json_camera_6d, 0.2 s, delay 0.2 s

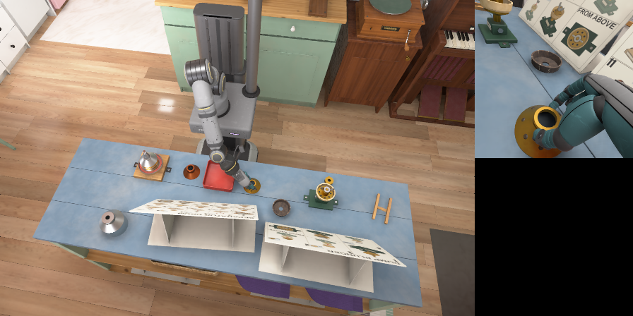R 61 108 1297, 43 28 86, 42 78 -46, 20, tips 13 16 104, 13 62 105, 5 37 56. Base. Camera 1203, -1 -51 -86
{"arm": {"position": [0.061, 0.108, 1.297], "rotation": [0.800, -0.557, -0.223, 0.416, 0.783, -0.462], "gripper": 0.020, "thumb": [0.013, 0.016, 0.104], "index": [0.013, 0.062, 0.105], "middle": [0.005, 0.037, 0.056]}, "base": [0.000, 0.000, 0.000]}

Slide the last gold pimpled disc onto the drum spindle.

{"arm": {"position": [0.038, 0.078, 1.240], "rotation": [0.824, -0.500, -0.265, 0.339, 0.812, -0.475], "gripper": 0.005, "thumb": [0.013, 0.019, 0.104], "index": [0.013, 0.058, 0.105], "middle": [0.005, 0.037, 0.055]}, "base": [0.000, 0.000, 0.000]}
